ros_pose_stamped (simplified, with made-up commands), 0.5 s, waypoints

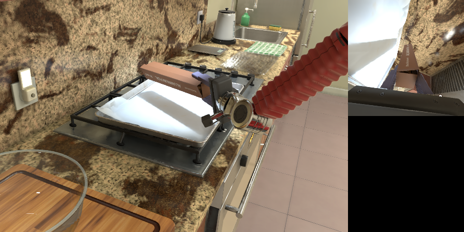R 673 152 179, 100 -8 -4, 6 24 97, 49. Camera -106 695 530, 77 -46 -44, -49 -87 5
pose: {position: {x: 0.6730, y: 0.1524, z: 0.1790}, orientation: {x: 0.467, y: 0.551, z: 0.402, w: 0.563}}
gripper: {position: 0.0489}

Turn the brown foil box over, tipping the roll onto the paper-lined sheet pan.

pose: {position: {x: 0.6734, y: 0.1532, z: 0.1814}, orientation: {x: 0.334, y: 0.606, z: 0.321, w: 0.647}}
gripper: {position: 0.0472}
